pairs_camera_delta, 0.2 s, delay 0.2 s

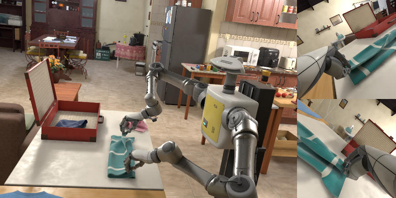R -140 205 1737, -43 87 22, -87 -35 -35, 1, tips 18 46 131, 25 63 135, 7 64 135, -11 59 131. L -82 327 1344, -44 77 46, 87 49 0, 0, tips 18 -48 132, 25 -62 136, 6 -57 133, -11 -55 131. Base. Camera 762, 11 -95 -29

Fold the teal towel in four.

R: position x=+17 y=+16 z=+4 rotation rx=+0.1 ry=-0.7 rz=+2.3 grip=-1 thumb thumb_x=+0 thumb_y=+8 thumb_z=-3 index index_x=-1 index_y=-8 index_z=-3 middle middle_x=+0 middle_y=-4 middle_z=-2 | L: position x=+15 y=+17 z=+8 rotation rx=+0.6 ry=-0.7 rz=+2.6 grip=+1 thumb thumb_x=+1 thumb_y=-12 thumb_z=-5 index index_x=-2 index_y=+11 index_z=-4 middle middle_x=+0 middle_y=+0 middle_z=+0 ring ring_x=+0 ring_y=-1 ring_z=+0
